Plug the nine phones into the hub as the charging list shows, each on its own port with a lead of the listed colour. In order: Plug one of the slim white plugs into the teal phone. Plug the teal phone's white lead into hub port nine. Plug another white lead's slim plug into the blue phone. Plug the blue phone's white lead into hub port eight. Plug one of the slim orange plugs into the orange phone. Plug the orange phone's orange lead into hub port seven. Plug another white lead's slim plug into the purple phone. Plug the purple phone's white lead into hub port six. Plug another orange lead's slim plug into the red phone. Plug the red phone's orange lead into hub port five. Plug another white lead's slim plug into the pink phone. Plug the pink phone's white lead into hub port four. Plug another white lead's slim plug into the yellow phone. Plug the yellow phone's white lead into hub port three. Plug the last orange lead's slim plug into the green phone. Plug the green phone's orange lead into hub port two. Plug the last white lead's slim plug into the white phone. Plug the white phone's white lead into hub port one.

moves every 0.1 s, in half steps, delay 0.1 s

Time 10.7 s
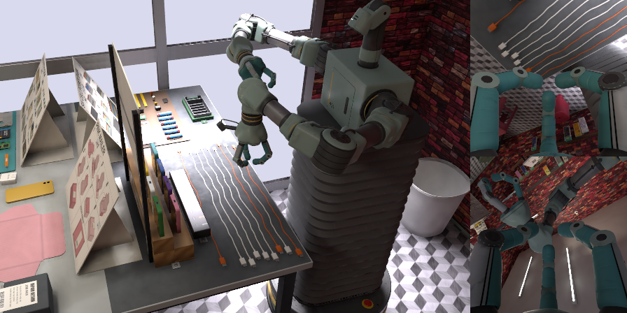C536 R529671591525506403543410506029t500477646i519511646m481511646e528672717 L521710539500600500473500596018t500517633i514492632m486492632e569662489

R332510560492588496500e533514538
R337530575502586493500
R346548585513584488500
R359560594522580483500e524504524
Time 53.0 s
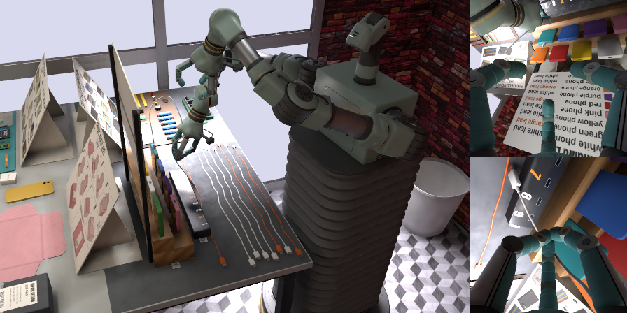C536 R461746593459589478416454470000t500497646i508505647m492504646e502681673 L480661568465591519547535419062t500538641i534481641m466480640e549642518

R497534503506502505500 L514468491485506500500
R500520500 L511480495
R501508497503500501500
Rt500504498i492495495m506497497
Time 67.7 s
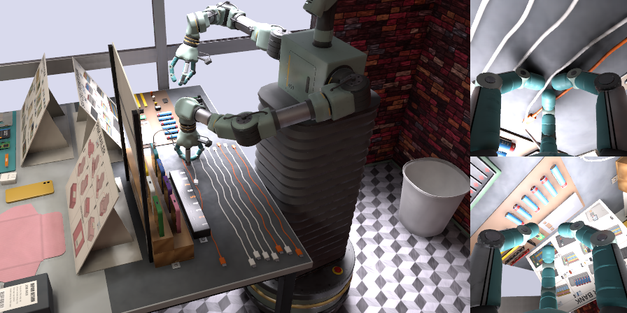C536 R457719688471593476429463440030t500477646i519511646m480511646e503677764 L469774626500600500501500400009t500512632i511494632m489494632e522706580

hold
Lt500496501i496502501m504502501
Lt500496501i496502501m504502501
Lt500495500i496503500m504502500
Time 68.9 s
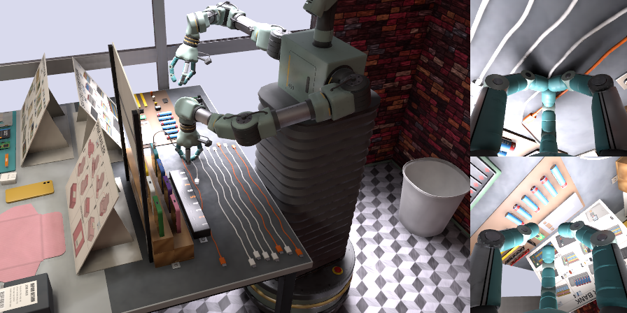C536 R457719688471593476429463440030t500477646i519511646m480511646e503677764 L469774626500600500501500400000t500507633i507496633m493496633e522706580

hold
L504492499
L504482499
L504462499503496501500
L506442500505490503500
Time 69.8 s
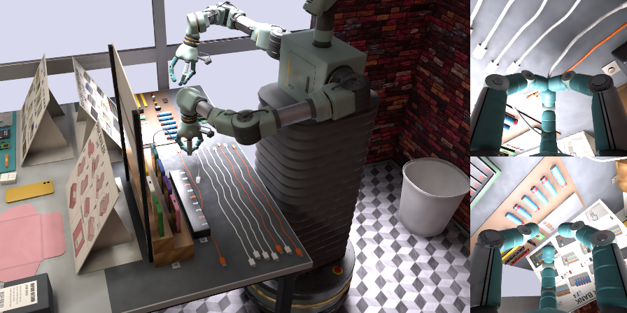C536 R457719688471593476429463440030t500477646i519511646m480511646e503677764 L469759626496600506511506401000t500507633i507496633m493496633e522699573

L513390500516474510500e505472461
L513388500516474510500
L513388500515474508500
L513390494515474508500
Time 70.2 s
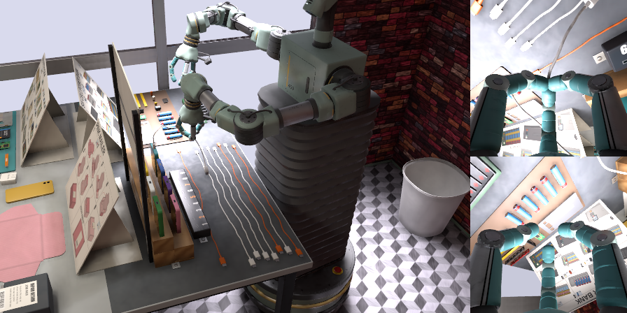C536 R457719688471593476429463440030t500477646i519511646m480511646e503677764 L471742627489599513524515404000t500507633i507496633m493496633e523694566

L514396485517474507500
L514402471517476507500
L514414456519478507500
L511424442520482504500
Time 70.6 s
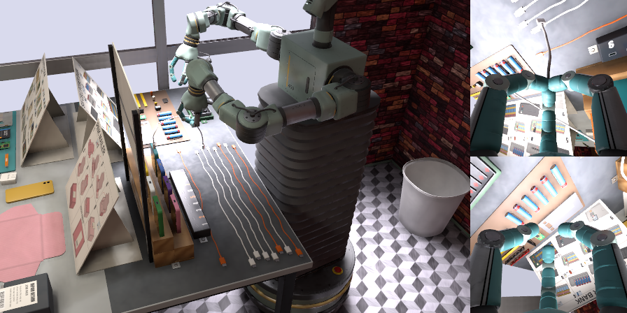C536 R457719688471593476429463440030t500477646i519511646m480511646e503677764 L472726624483596520536525410000t500507633i507496633m493496633e525689559

L512436431520484504500
L511446426520486504500
L511452421518488503500
L511454419518488503500
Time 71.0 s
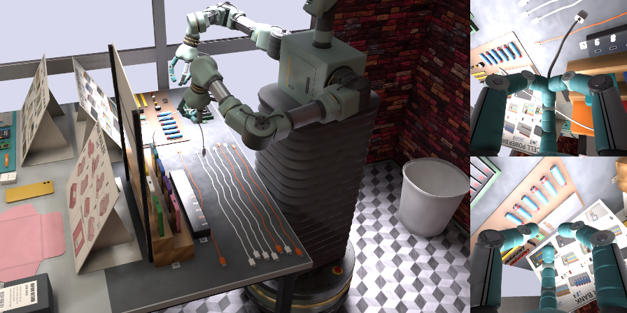C536 R457719688471593476429463440030t500477646i519511646m480511646e503677764 L473717613479593529543535417000t500507633i507496633m493496633e530689548

L511454419518488503500
L511454419518488503500
L511454419518488503500
L512456417518488503500
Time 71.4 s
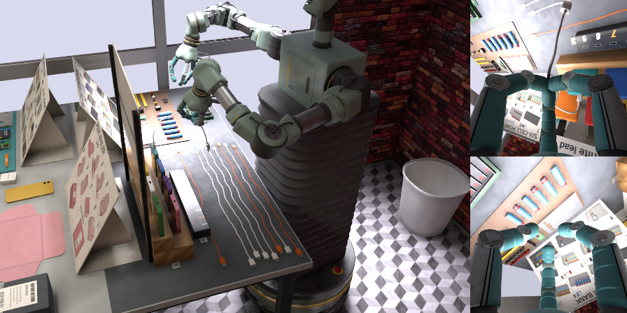C536 R457719688471593476429463440030t500477646i519511646m480511646e503677765 L474711602476590535547543423000t500507633i507496633m493496633e535689541

L512456417520488502500
L512456417520486502500
R505498490 L511456419520486502500
R509498481 L511454419518488503500
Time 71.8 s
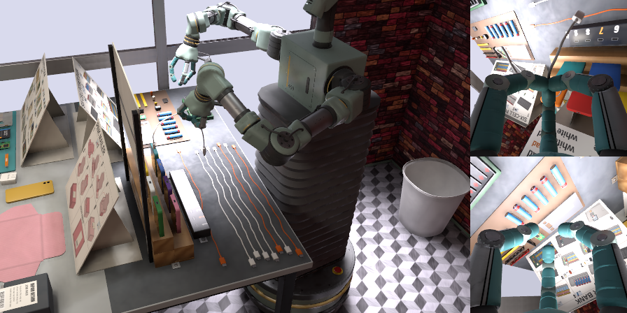C536 R457719688471593476429463440030t500477646i519511646m480511646e503677765 L476703587471585544552552432000t500507633i507496633m493496633e544689531

R515498460 L511454419518488503500
R520498442 L511454419518488503500
R524500423 L511458421518488503500
R529500410 L511462427516488504500
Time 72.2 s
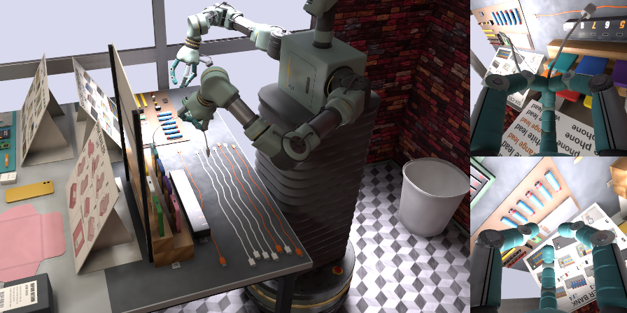C536 R459719681471593476429463440030t500477646i519511646m480511646e500677762 L477697577468581549555558440000t500507633i507496633m493496633e549689526

R531502403 L509468443513490502500
R532502400 L506476458
R534502400 L506484477504496501500
R532502400 L505492488503498501500
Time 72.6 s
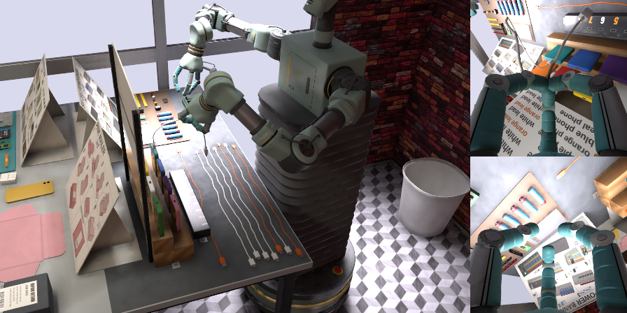C536 R464720664471593477429463440030t500477646i519511646m480511646e486674748 L477692567464577553557563447000t500507633i507496633m493496633e554688522

R533500398
R533500398 L504498499
R533500398
R531502398
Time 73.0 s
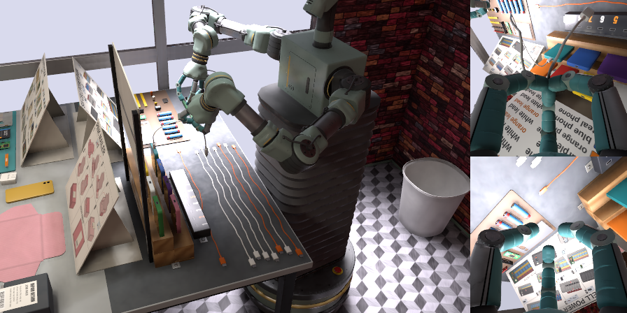C536 R468721650471593477429463440030t500477646i519511646m480511646e478672736 L477692567464577553557563448000t500507633i507496633m493496633e554688522

R532502400
R532502400498498501500
R534500400 L503496501
R534500400
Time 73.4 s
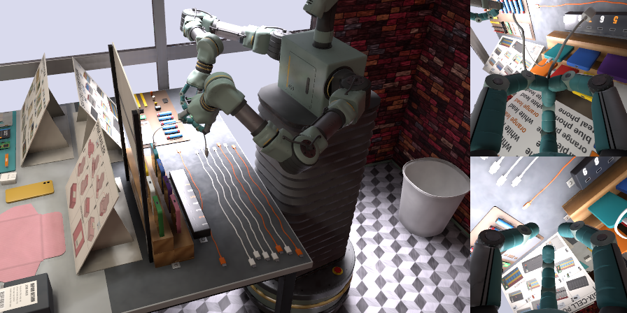C536 R473721632471593476429463440030t500477646i519511646m480511646e469668713 L477692567464577553557563448000t500507633i507496633m493496633e554688522

R534502400
R532502400
R532502400
R532502400
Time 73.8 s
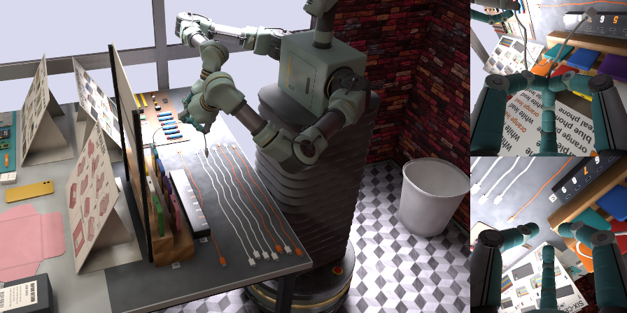C536 R477722618471593476429463440030t500477646i519511646m480511646e467666699 L477692567464577553557563448000t500507633i507496633m493496633e554688522

R530502407
R527500418
R522500437
R516500457
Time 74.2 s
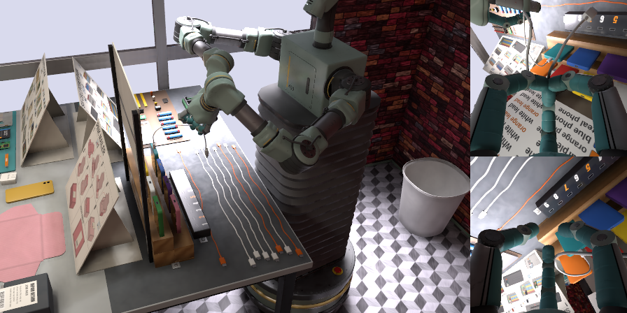C536 R481723603471593476429463440030t500477646i519511646m480511646e467664682 L477692566464577553557563448000t500507633i507496633m493496633e554688522

R509498476
R505498490
hold
hold
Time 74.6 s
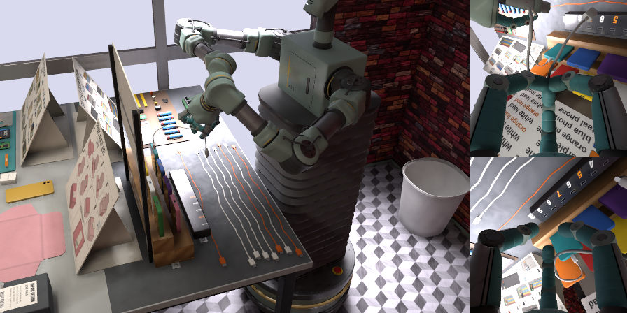C536 R483723599471593476429462440030t500477646i519511646m480511646e468663676 L477692567464577553557563448000t500507633i507496633m493496633e554688522

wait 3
R501498504 L501498504
hold
L500498506
hold
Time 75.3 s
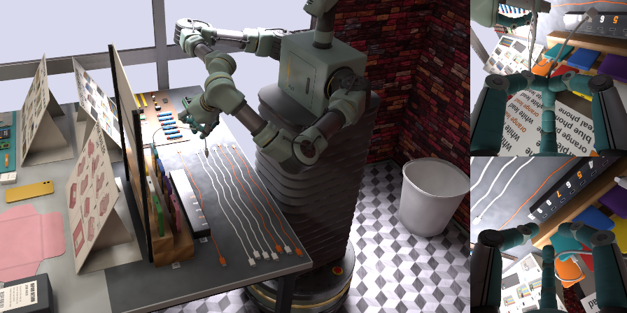C536 R483723599471593476429462440030t500477646i519511646m480511646e468664676 L477692567464576553557563448000t500507633i507496633m493496633e554688522

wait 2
L503496501
hold
L503492497501498497500
L504484492503494497500
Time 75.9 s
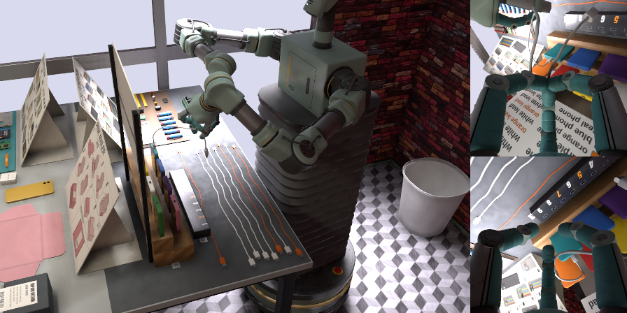C536 R483723599471593476429462440030t500477646i519511646m480511646e468664676 L477692567464577553557563448000t500507633i507496633m493496633e554688522

L508472485506488492500
L509462476507484489500
L511454469510480486500
L510448465510476484500
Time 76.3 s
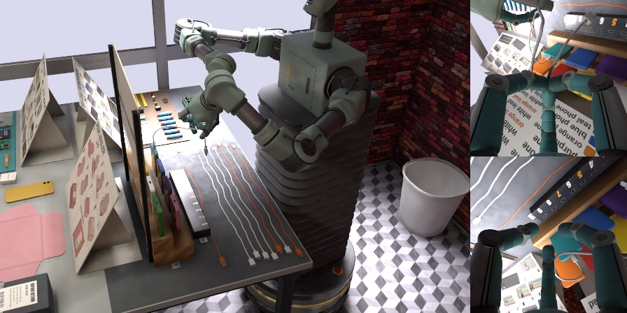C536 R482723599471593476429462440030t500477646i519511646m480511646e468664676 L478689565464576553562563452000t500507633i507496633m493496633e554686521

R504492499 L512446463512476484500
R505484494 L512446463511476482500e500460500
R508470485 L512448465511476482500e499464503
R510456478 L511448467510476484500e499462503
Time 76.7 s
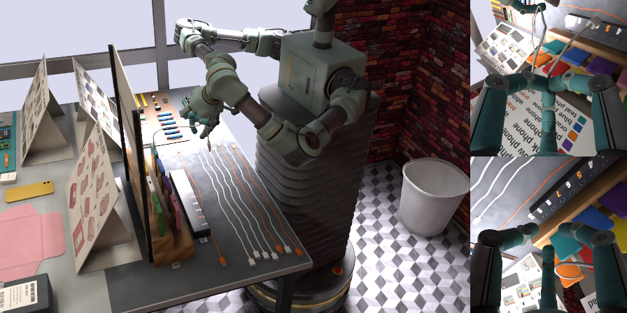C536 R483722598471593476429462440030t500477646i519511646m480511646e469662675 L479680558464576553574559466000t500507633i507496633m493496633e556678520

R512446471 L509460474509480487500
R513438467 L507468481506486492500
R514434464 L505480490
R514436464e518466465 L503488497501496497500
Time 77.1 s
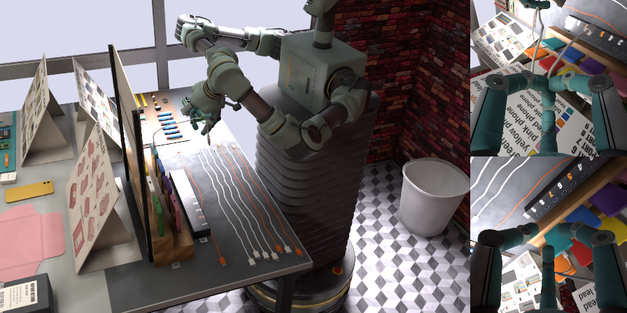C536 R484715594471593476429462440030t500477646i519511646m480511646e470657672 L480674554464576553580555476000t500507633i507496633m493496633e556674520

R514436464
R513442469
R511452476
R509464482
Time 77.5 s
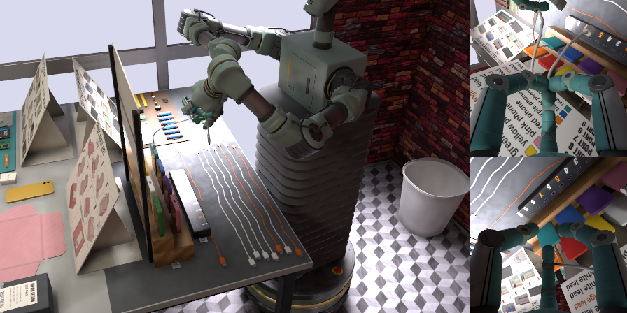C536 R486705588471593476429462440030t500477646i519511646m480511646e474651667 L481673553464577553581554478000t500507633i507496633m493496633e556673520

hold
hold
hold
L501498504
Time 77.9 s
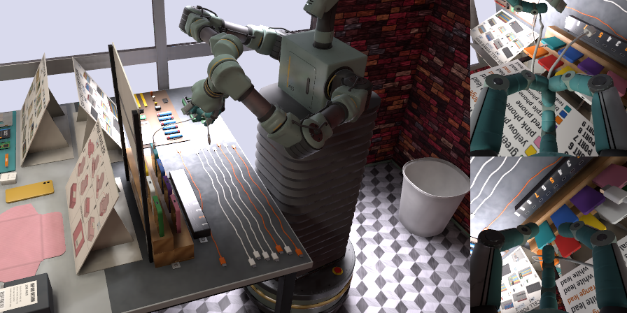C536 R487701586471593476429462440030t500477646i519511646m480511646e475648664 L481673553463577553581554478000t500507633i507496633m493496633e556673520

hold
hold
R506496498500502500500
R510494491500508500500
R518492478501516497500
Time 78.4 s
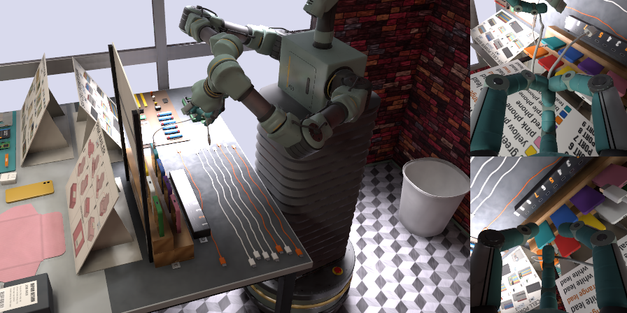C536 R487701586471593476429462440030t500477646i519511646m480511646e476647664 L481673553464577553581554478000t500507633i507496633m493496633e556673520

R526490463501526497500
R537488445501538496500
R549484428501548496500e567464400
R556482416503556495500
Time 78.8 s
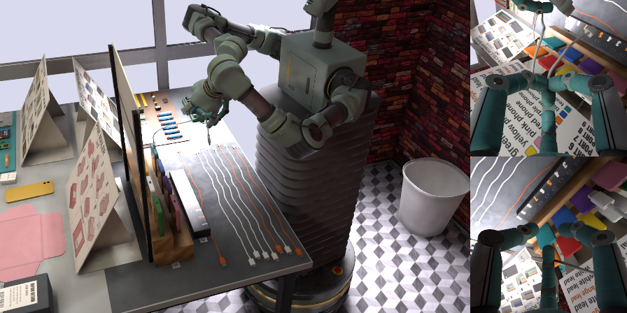C536 R491700579470593481420464451030t500477646i519511646m480511646e483641653 L481673553464577553581554478000t500507633i507496633m493496633e556673520

R556482411501558497500
R534486420499552504500
R505490436498540513500
R476494457496526520500
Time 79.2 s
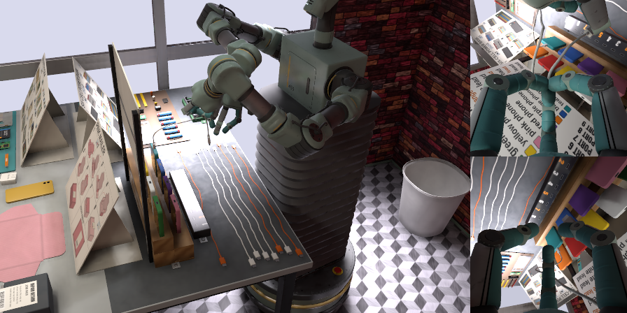C536 R498698565466594492409465477030t500477646i519511646m480511646e498636636 L481673552463576553581554478000t500507633i507496633m493496633e556673520

R457498476496512522500
R457500488496504520500
R465500496496500516500
R481500500499500511500
